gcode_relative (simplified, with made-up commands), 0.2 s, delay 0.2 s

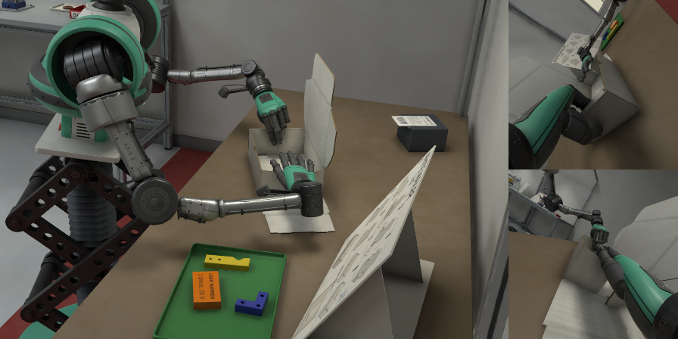R 461 -98 10, -13 58 -81, 4 82 58, 27, tips 52 106 73, 27 143 97, 5 153 102, -18 145 98, -41 125 81. L 458 136 51, 35 -27 -90, -8 94 -32, 7, tips 15 -26 124, 23 -47 124, 6 -49 125, -10 -41 59, -21 -40 54. Base. Camera 295 -1463 748, 6 90 -44, 100 -5 4

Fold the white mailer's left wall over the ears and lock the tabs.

T1 G91 G1 X-0.1 Y0.0 Z-1.2 A0.0 B0.0 C0.0 S30.1
T1 M100 (little) 0.2 -1.2 0.9
T2 G91 G1 X-0.3 Y2.1 Z0.6 A1.4 B0.1 C-0.1 S0.0
T2 M100 (thumb) -0.1 1.7 0.5
T2 M100 (index) 1.0 -0.3 0.8
T2 M100 (little) -0.1 -0.9 -0.1
